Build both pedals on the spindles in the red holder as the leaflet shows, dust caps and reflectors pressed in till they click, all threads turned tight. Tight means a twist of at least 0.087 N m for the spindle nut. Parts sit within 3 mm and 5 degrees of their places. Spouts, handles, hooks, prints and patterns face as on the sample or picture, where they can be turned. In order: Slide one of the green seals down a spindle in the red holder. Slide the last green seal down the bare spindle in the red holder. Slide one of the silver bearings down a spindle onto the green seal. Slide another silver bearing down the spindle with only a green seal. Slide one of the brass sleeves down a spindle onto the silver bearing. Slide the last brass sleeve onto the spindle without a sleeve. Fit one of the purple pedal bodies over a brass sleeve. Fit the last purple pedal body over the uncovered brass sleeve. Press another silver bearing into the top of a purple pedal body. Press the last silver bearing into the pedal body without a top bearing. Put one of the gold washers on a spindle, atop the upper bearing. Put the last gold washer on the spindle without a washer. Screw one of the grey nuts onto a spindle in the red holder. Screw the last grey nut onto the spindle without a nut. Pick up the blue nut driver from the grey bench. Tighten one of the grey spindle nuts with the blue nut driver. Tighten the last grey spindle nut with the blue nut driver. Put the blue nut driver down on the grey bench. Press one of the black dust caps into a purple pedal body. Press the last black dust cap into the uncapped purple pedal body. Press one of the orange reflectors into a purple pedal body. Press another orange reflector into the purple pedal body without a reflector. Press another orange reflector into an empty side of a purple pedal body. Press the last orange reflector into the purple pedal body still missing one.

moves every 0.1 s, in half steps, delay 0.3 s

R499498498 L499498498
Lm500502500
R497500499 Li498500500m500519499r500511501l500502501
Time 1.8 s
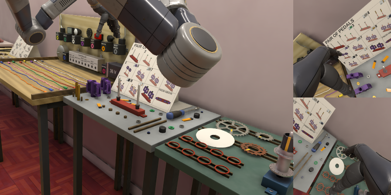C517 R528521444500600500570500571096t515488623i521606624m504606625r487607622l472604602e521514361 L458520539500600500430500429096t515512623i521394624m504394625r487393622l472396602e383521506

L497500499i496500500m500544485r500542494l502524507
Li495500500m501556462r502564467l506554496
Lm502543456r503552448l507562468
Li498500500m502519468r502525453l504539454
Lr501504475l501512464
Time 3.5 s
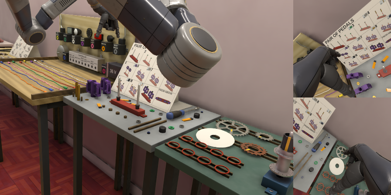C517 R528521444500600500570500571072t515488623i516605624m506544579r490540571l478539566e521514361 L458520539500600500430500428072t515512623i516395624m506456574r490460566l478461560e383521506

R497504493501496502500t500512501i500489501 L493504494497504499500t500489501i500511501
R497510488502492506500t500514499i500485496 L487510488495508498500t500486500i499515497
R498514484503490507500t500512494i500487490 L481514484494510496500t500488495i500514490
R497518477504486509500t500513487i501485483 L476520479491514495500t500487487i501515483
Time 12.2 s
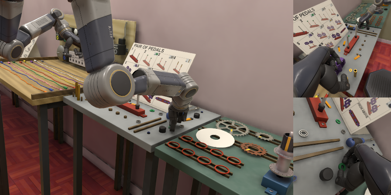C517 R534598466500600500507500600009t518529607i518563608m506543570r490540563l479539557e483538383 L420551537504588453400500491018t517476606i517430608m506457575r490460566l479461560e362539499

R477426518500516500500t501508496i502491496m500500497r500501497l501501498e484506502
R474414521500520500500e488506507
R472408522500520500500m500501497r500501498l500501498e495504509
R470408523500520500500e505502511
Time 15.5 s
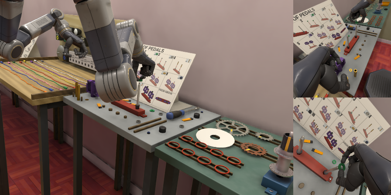C517 R499562497502600500559499581009t516529608i519562608m506545563r490542556l478542551e485541402 L420551537504588453400500491018t517476606i517430608m506457575r490460566l479461560e362539499

R499510498
R501510497e500500496
R501508497t501509495
R498510496t501511495i502489495
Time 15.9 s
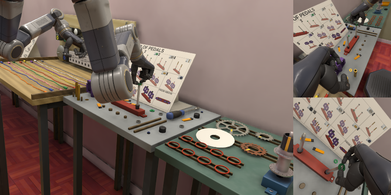C517 R499566497502600500559499581009t518529608i518562608m506545563r490543556l478542551e482541401 L420551537504588453400500491018t517476606i517430608m506457575r490460566l479461560e362539499

Rt501513494i502488494
R498508496t501514493i502486493
Rt502516492i502485492
Rt502517491i503484491
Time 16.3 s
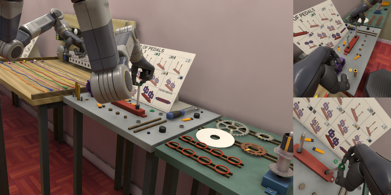C517 R499566497502600501559498581009t518529607i519562608m506545563r490543556l478542551e482541401 L420551537504588453400500491018t517476606i517430608m506457575r490460566l479461560e362539499

Rt502513493i503488494
Rt501505498i501495498
Rt500499500i499500500
Rt499497500i498502500
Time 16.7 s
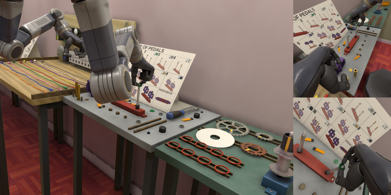C517 R499567497502600500559499581009t517529608i518562608m506545563r490543556l478542551e482541401 L420551537504588453400500491018t517476606i517430608m506457575r490460566l479461560e362539499

Rt499496500i499504500
Rt499495500i499505500
Rt500497500
Rt500499500i499503500m500499503r500499502l500499501
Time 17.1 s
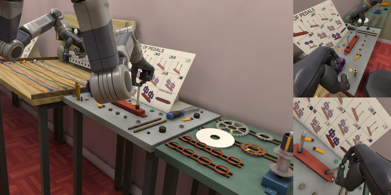C517 R499567497502600500559499581012t517528607i518563608m506545563r490543556l478542551e482542401 L420551537504588453400500491018t517476606i517430608m506457575r490460566l479461560e362539499

R499498498i500501500m500499506r500496503l500500503
R499492498505500507500t500501499r500499505l500499504
R499488498510500513500m500500506r500499504l500499503
R501488497511500517500m500500505r500500507l501498505
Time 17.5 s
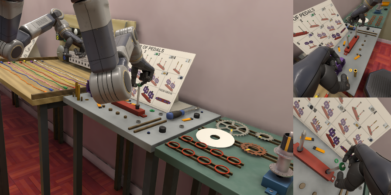C517 R499567497502600500559499581017t517524607i517568608m506545564r490542557l478541552e482542401 L420551537504588453400500491018t517476606i517430608m506457575r490460566l479461560e362539499

R499488498511500517500m500499505r500499505
R499492498r500500504l501499503
R501496497503500503500
Rr500500501l500500501
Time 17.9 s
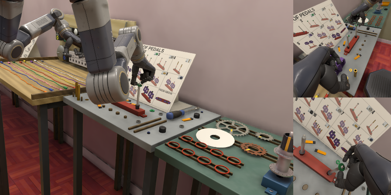C517 R499565497492599506559500581016t517525606i517568608m506544572r490540563l478540557e479542399 L420551537504588453400500491018t517476606i517430608m506457575r490460566l479461560e362539499

Rt501505500i501495500
hold
hold
Rt500502500i500496500
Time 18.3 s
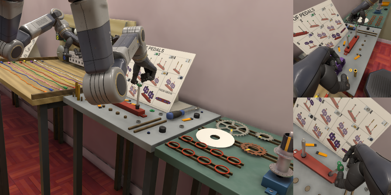C517 R499564497489599509559499581016t517525606i517568608m506543574r490540566l479539559e479542399 L420551537504588453400500491018t517476606i517430608m506457575r490460566l479461560e362539499

Rt500502500
Rt500502500
Rt500501500
Rt501502498i501496498m500500499r500500499l500500499
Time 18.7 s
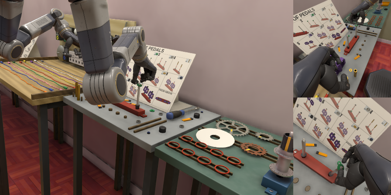C517 R499564497489599509559500581008t517530607i518562608m506543574r490540566l479539559e479542399 L420551537504588453400500491018t517476606i517430608m506457575r490460566l479461560e362539499

R499500498t500501500i500499500m500500501r499500500l501500500
R499504498t500503499i500497499m500501500r500500499
R498510496501500502500t499500501i499502501r500500501l500500501
R500520496505500507500
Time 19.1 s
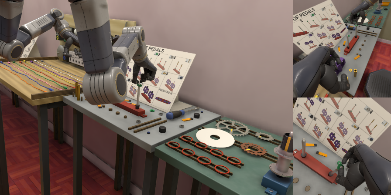C517 R499565497489599509559500581003t518533606i519559607m506543574r490540565l479539559e479542399 L420551537504588453400500491018t517476606i517430608m506457575r490460566l479461560e362539499

R501530497510500513500
R500542496512500519500t500499501m500500501e445508492
R500552496515500520500e435508499
R503554497514500518500i500501501e430508509
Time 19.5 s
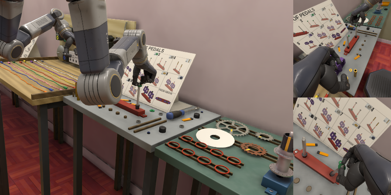C517 R499568497484598512559500580003t517534606i518560607m506544574r490540566l478539560e473544397 L420551537504588453400500491018t517476606i517430608m506457575r490460566l479461560e362539499

R501552497511500515500
R499552498
R499548498
R499540498500500500500t499498502
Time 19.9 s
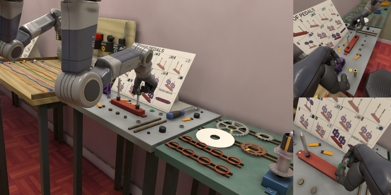C517 R499578497471593522559500580003t518534606i518560607m506544575r490540566l478539560e459545399 L420551537504588453400500491018t517476606i517430608m506457575r490460566l479461560e362539499

R499532498i499502502
R499522498
hold
R498506496
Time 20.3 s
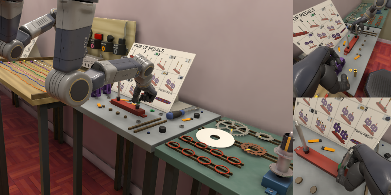C517 R499586497470593523560500580004t517533606i518560607m506544575r490540566l478539560e454545401 L420551537504588453400500491018t517476606i517430608m506457575r490460566l479461560e362539499

hold
hold
R499504498t500498501
hold
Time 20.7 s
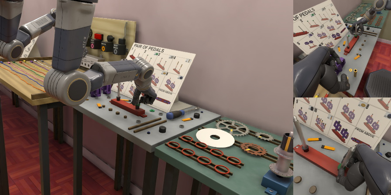C517 R499587497470593523560500580004t517533606i518561608m506544575r490540566l478539560e453545402 L420551537504588453400500491018t517476606i517430608m506457575r490460566l479461560e362539499

hold
R498500496t500492502i499508500
R498498496t499488502i498512500
Rt499487502i498512499
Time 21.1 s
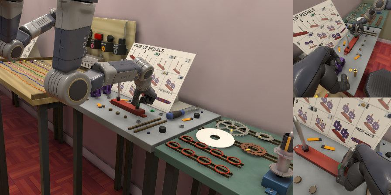C517 R499588497470593522560500580005t518533606i518561608m506544575r490540566l478539560e454545401 L420551537504588453400500491018t517476606i517430608m506457575r490460566l479461560e362539499

R499498498t499495499i499503499
R502490495t500501498i500498499
R504482494i500499500
R507466491500502500500t501508497i501495498m500500498r500500498l501500498
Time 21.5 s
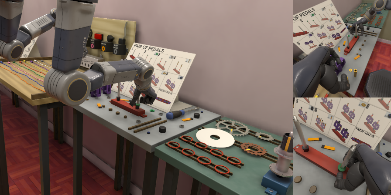C517 R499587497470593522560500580023t517521608i516573608m506544575r490540566l478539560e454545401 L420551537504588453400500491018t517476606i517430608m506457575r490460566l479461560e362539499

R509450490500504500500t500503499i500498499m500500499r500500499l501500499
R509430490497510499500t500506498i501494498m500500497r500500497l500500498
R505416491495514498500t500497501i500502501m500500501r500500501l500500501
R501406493493520499500
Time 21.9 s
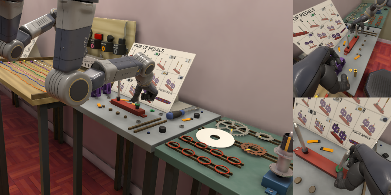C517 R500580496471593523561500579014t517527605i517568606m506544573r490540565l479539559e455545401 L420551537504588453400500491018t517476606i517430608m506457575r490460566l479461560e362539499

R500400496493524499500
R499396498493524499500e621474511
R497396499493524499500e621466533
R498396501493526499500e611458556
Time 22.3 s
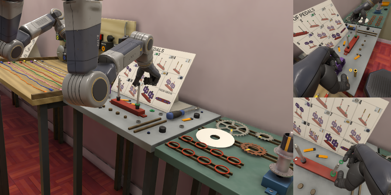C517 R501560495475594522572502570017t517524606i517570607m506544574r490540566l479539559e473544397 L420551537504588453400500491018t517476606i517430608m506457575r490460566l479461560e362539499

R498398501493526499500e599450574
R500402500491526499500e587442586
R504408505491526499500e571438590
R517426515492524497500
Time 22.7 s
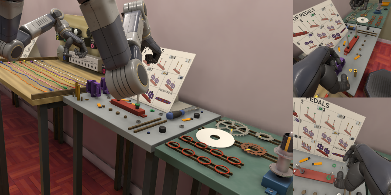C517 R502538495481596521584504555018t517524606i517570607m506544574r490540566l479539560e497535407 L420551537504588453400500491018t517476606i517430608m506457575r490460566l479461560e362539499

R529452523490524497500
R536492529491526499500
R537528528493526499500
R530560520492524497500
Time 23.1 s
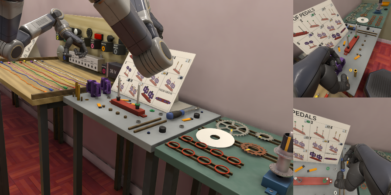C517 R505522499487598518593506537018t517524606i517570607m506544574r490540566l479539560e509522425 L420551537504588453400500491018t517476606i517430608m506457575r490460566l479461560e362539499

R519582514492524497500e481520495
R510594509494526496500e477524492
R506600504494526496500e474526494
R506602504492524497500e471524497
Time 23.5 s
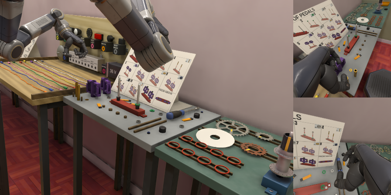C517 R512533504491599514598507518018t517524606i517570607m506544574r490540566l479539560e507523428 L420551537504588453400500491018t517476606i517430608m506457575r490460566l479461560e362539499

R507600506492524497500e472518505
R506600504492526497500e474514511
R506600504492526497500e476510516
R507598506493524499500e479506522
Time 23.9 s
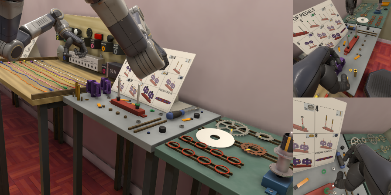C517 R514556506496600509600505499018t517524606i517570607m506544574r490540566l479539560e501528427 L420550537504588453400500491018t517476606i517430608m506457575r490460566l479461560e362539499

R506598504495524498500e479500528
R505588502495522498500
R505574502495518498500
R503552503497514497500
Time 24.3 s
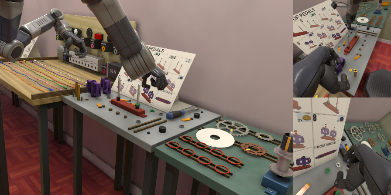C517 R515578507499600504598502480018t517524606i517570607m506544574r490540566l479539560e496529432 L420551537504588453400500491018t517476606i517430608m506457575r490460566l479461560e362539499

R502530499497510499500
R501512497
hold
hold
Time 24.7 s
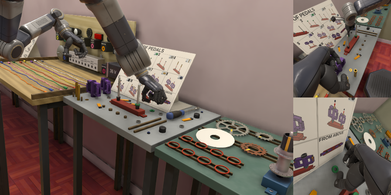C517 R516591507500600500595500469018t517524606i517570607m506544574r490540566l479539560e492528438 L420551537504588453400500491018t517476606i517430608m506457575r490460566l479461560e362539499

hold
hold
R500506500
R500516500
R500522500
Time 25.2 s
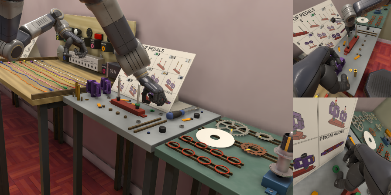C517 R516591507500600500595500468018t517524606i517570607m506544574r490540566l479539560e492528438 L420551537504588453400500491018t517476606i517430608m506457575r490460566l479461560e362539499

R499526498
R499524498
R499518498t500504500i500496500
R501512497t500505500
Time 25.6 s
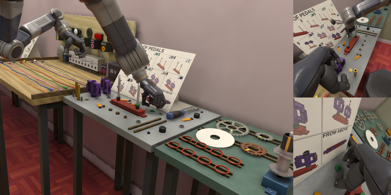C517 R516596508500600500595500468018t517524606i517570607m506544574r490540566l479539560e491528439 L420551537504588453400500491018t517476606i517430608m506457575r490460566l479461560e362539499

R501506497i500496500
R499502498i500496500
Ri500496501
Rt500501500i500496501
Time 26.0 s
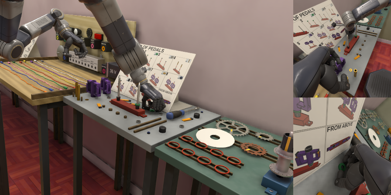C517 R516599508500600500595500469012t517528606i517566607m506544574r490540566l479539560e490528440 L420551537504588453400500491018t517476606i517430608m506457575r490460566l479461560e362539499

Rt500502500i500496501
R498502496t500503500i500496500
Rt500501499i500499499
Rt501504498i501496498m500500497r500500498l500500498
